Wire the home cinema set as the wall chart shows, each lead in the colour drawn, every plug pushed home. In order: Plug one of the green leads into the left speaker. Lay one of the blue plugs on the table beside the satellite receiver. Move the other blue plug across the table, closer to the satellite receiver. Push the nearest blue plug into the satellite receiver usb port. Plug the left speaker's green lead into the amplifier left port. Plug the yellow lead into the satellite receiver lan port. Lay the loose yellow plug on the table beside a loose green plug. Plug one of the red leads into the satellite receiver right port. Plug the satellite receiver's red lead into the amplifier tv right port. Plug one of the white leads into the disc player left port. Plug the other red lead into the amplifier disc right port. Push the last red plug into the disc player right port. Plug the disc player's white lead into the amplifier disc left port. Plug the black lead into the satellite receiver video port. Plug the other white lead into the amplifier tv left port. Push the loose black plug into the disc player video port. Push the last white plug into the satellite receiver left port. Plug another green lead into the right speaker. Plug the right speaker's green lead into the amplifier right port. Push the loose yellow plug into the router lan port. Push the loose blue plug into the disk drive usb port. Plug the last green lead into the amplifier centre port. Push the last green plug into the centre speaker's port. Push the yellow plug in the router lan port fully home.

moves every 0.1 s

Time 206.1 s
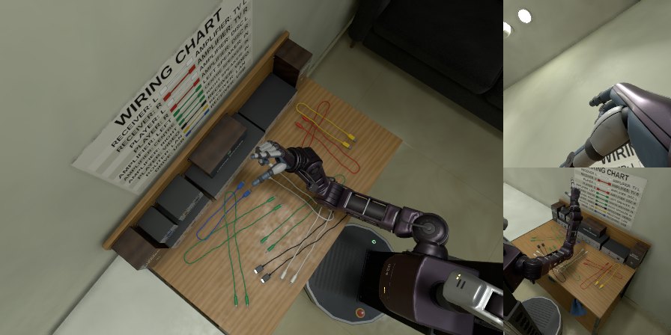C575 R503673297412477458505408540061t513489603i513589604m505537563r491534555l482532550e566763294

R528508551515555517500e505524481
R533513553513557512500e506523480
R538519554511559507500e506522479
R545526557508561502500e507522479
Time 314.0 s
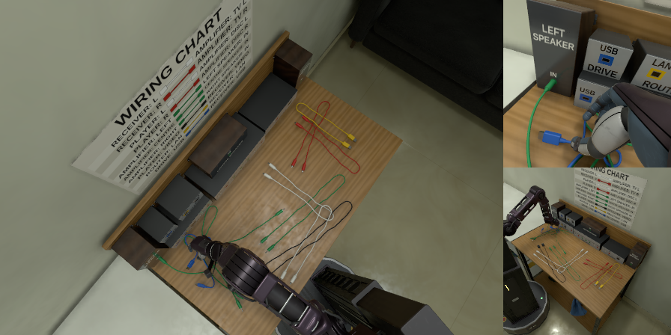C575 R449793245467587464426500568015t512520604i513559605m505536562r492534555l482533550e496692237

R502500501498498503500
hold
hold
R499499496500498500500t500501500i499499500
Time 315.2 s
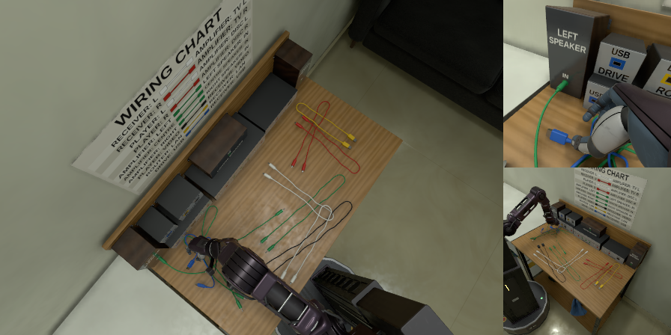C575 R447793243471586459418500557013t512521604i512558605m505536562r492534555l482533550e496693238

R487513487e484514490
R486516486500499500500
R488515489
R493513494
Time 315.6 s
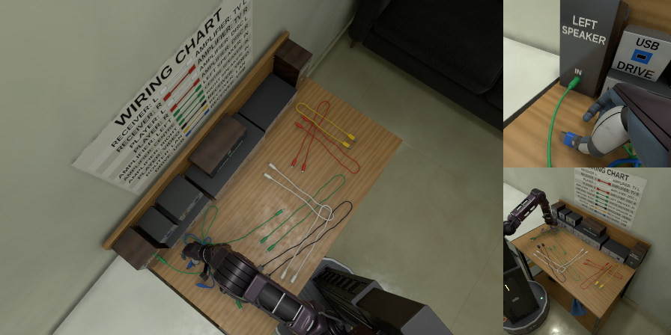C575 R441800238472586458417500556013t512521604i512558605m505536562r492534555l482533550e491700235

R496511499
R496506501
R495503503
R495502503
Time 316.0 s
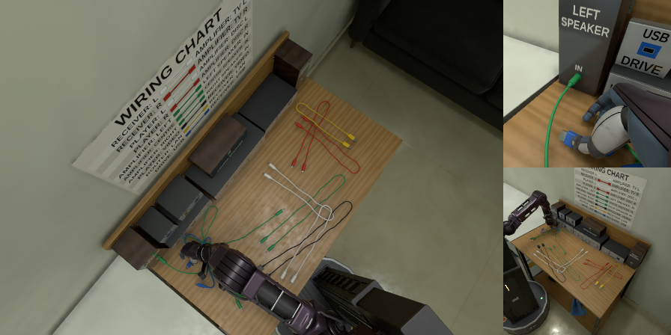C575 R439803239472586458417500556013t513521604i512558605m505536562r492534555l482533550e490703237

R495503503
R495504503
R496504503
R498503501
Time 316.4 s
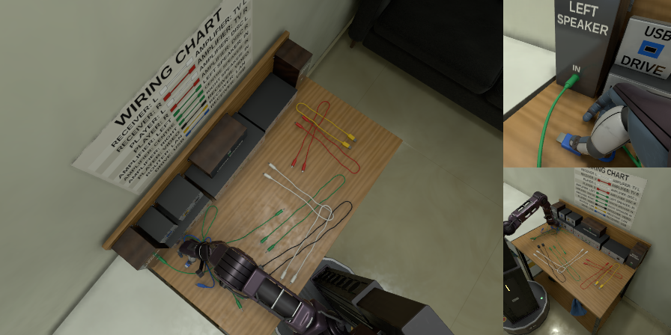C575 R437804240472586458417500556015t515520604i512558605m505536562r492534555l482533550e490705238

hold
Rt497502500
R500502499t496502500
R501496500t496503500
R504489501t495503500
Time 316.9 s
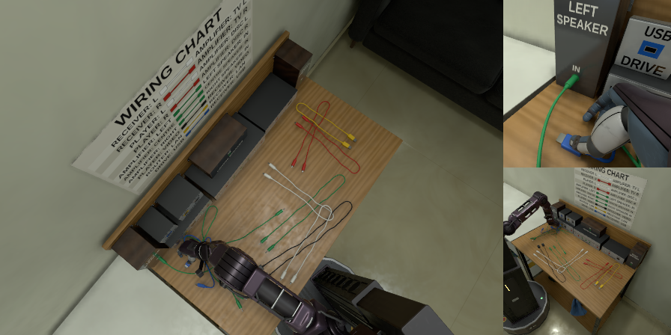C575 R437804241472586458417500556013t513521604i512558605m505536562r492534555l482533550e490705238

R510482505
R518479508t499500500e503481491
R521480509t502499500e500483487
R519484509e499487488
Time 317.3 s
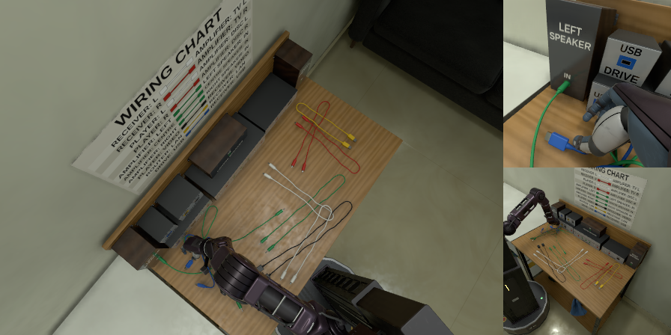C575 R443796244472586459417500556012t511522604i512558605m505536562r492534555l482533550e491697234

R511490505t502499500
R504496501
hold
hold
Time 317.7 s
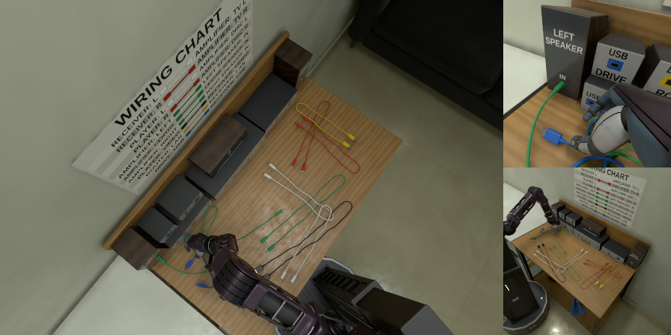C575 R446793245472586458417500556013t513521604i512558605m505536562r492534555l482533550e491695232

R499503494504500506500t500501500i500501500
R497507489508500511500t501506499i501496500m500500499r500500499
R498508488510501513500t500501500i500501500m500500501r499500500
R498508489510501514500t500499500i500500501m500500501
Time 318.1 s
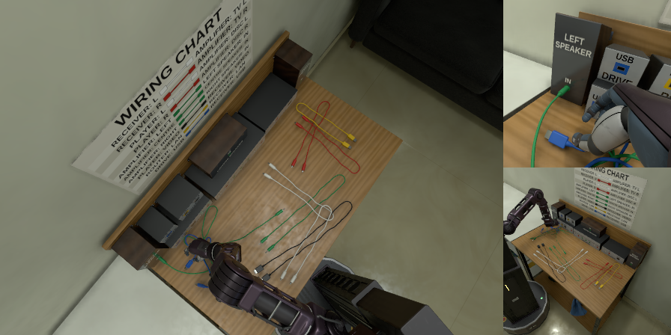C575 R445796242458585469419481556010t513524604i513557605m505536562r491534555l482533550e488699231

R499507490509501514500i500501500m500500501r500500501
R499508490509501514500
R498510489508501513500e500527516
R498513489507501510500e506528523
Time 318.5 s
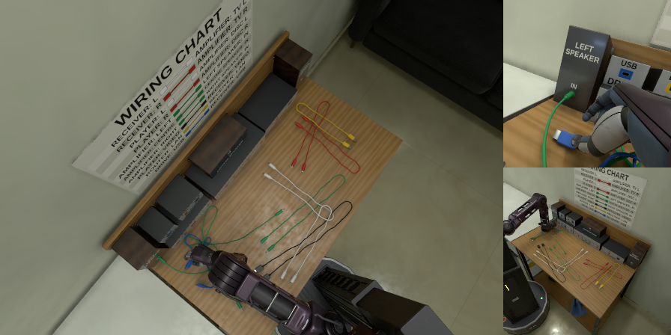C575 R443800238442579480426458553012t513522604i513557605m505536563r492534556l482533550e486709235

R498514493504501506500e510525525
R499513496e512520523
R500508498
R501503499
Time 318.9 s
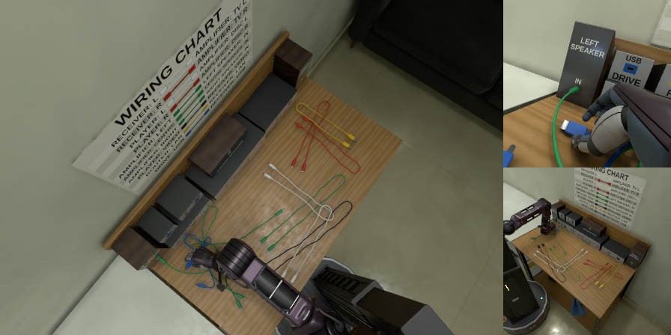C575 R443804237439577482428455552012t513523604i513557605m505536563r492534556l482533550e490718243

hold
Rt499498500
R500500499500500499500
R500501499496500495500t499497501
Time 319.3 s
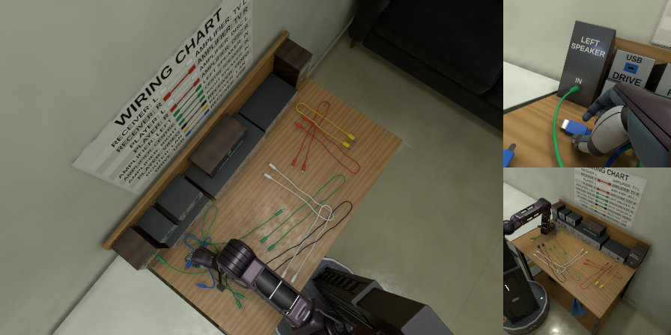C575 R443805237440578481427456553011t513523604i513557605m505536563r492534556l482533550e490717243

R499502499493500491500
R499501499495500493500t498496501
Rt498494501
R500500499500500499500t498493501
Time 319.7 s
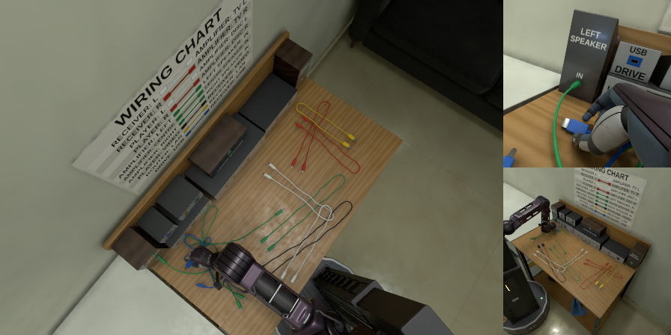C575 R443805237446581477424466555009t513525604i513557605m505536563r492534556l482533550e489713241

hold
R501501499t498492501
Rt499500501i500497500
Rt499502501
Rt499503500i499497500
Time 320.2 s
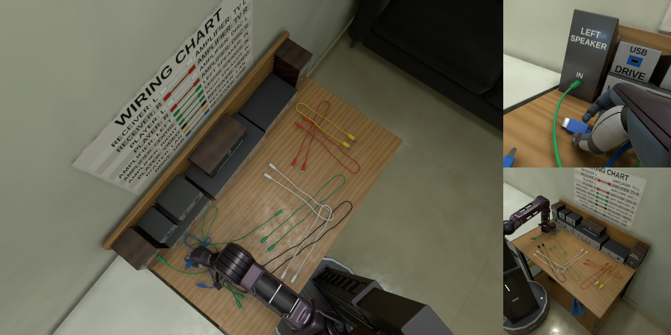C575 R443805237447581477424466555008t513525604i513555605m505536563r492534556l482533550e489713240

Rt499504500i500496500
Rt499504500
R500501499t499501500i500499500
Rt499505499i500495499m500500498r500500498l500500499
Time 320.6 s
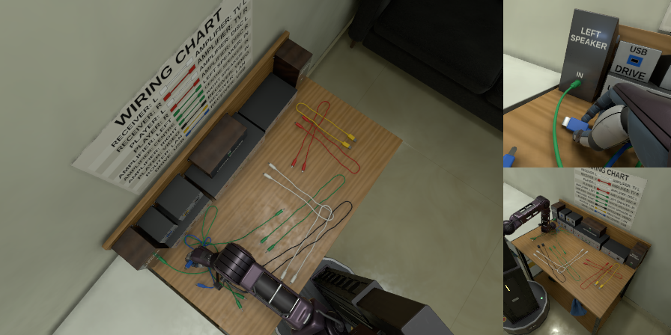C575 R443805237447581477424466555004t514528605i513554606m505536563r492534556l482533550e489713240

Rm500500497l500500498
Ri501494499r500500497
Rm500500497l500500498
hold
Rt499505498m500500498r500501498
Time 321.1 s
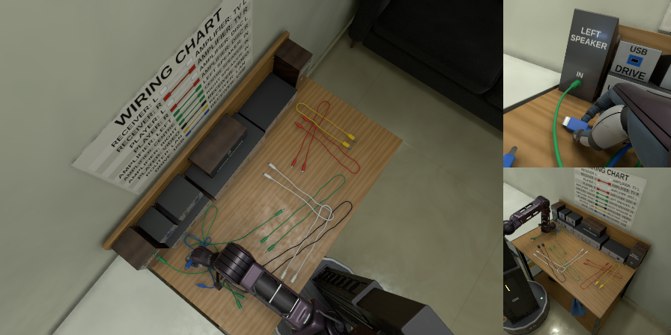C575 R443805237447581477424466555004t514529605i513554606m505537559r492534553l482533547e489713241

hold
R500501499500500500500
R499501500497500496500
R498501500494500491500
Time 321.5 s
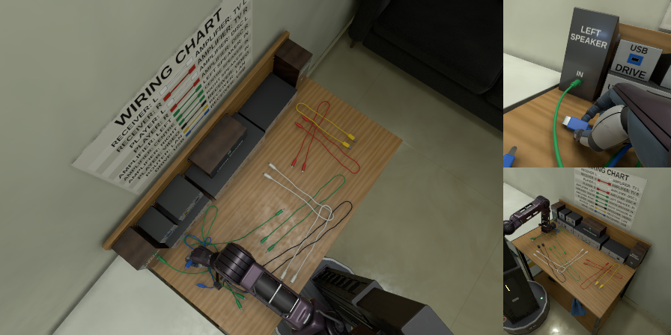C575 R443805237449582475423469556003t514529604i513555606m505537558r492535551l482533547e489713240

R498501501492500489500
R498501501492500488500
R498501501493500489500
R498502501493500490500
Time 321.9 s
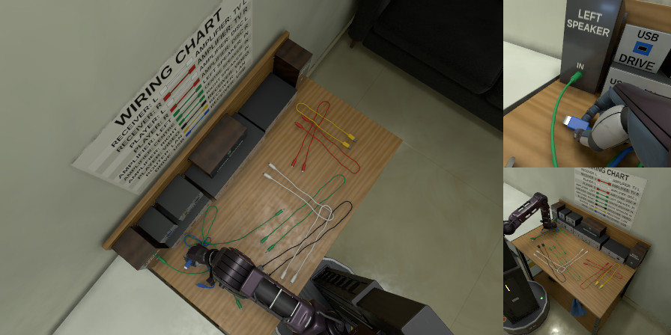C575 R442806237462586465420488558003t514530604i513555606m505537558r492535551l482533547e489707237

R498502501494500492500
R498502500496500493500
R499502500498500496500
R499501500
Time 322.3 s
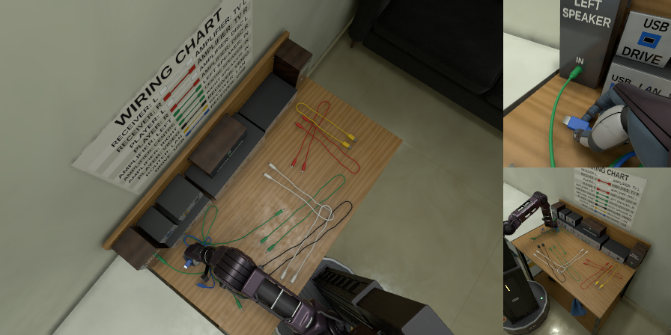C575 R442806237470587460419500559004t514529604i513555606m505537558r492535551l482533547e490705238

hold
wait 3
Rt499507499i501491498l500501499
Rt499511497i502487496m500500498r500501499
R500498499t499513496i502486496r500500498l500501498
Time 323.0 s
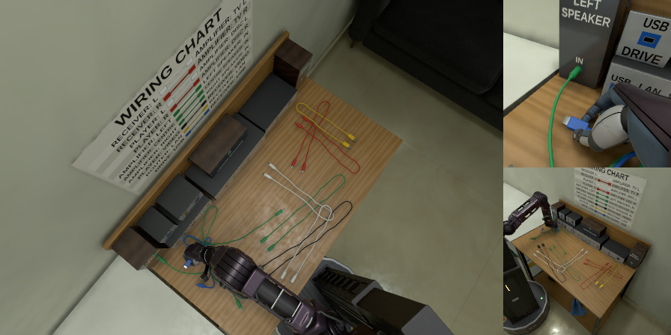C575 R442806238471587459419500559003t514529604i513554606m505537557r492535551l482534546e490705238

R500494499m500500497r500500498
R500491499r500500498l500501498e504493501
R500488499t500509497m500501498
R501486499t501507498i501493498r500501498
